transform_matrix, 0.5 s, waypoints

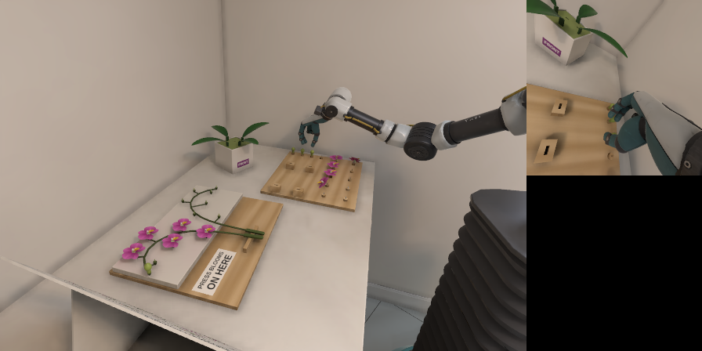R 559 -592 895, 1 -2 -100, 82 -58 2, 28, tips 15 26 125, 24 68 126, 6 69 125, -10 40 66, -21 40 60. Base. Camera 558 567 1333, 14 -88 -46, -99 -17 2
matrix: 0.576 0.817 0.013 0.559 0.817 -0.576 -0.021 -0.592 -0.009 0.023 -1.000 0.895; gripper: 0.028; thumb: 0.015 0.026 0.125; index: 0.024 0.068 0.126; middle: 0.006 0.069 0.125; ring: -0.010 0.040 0.066; little: -0.021 0.040 0.060
base: 0.000 0.000 0.000

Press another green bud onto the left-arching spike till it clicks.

matrix: 0.523 0.853 0.007 0.542 0.853 -0.523 -0.007 -0.631 -0.003 0.010 -1.000 0.873; thumb: 0.015 0.025 0.125; middle: 0.006 0.069 0.126
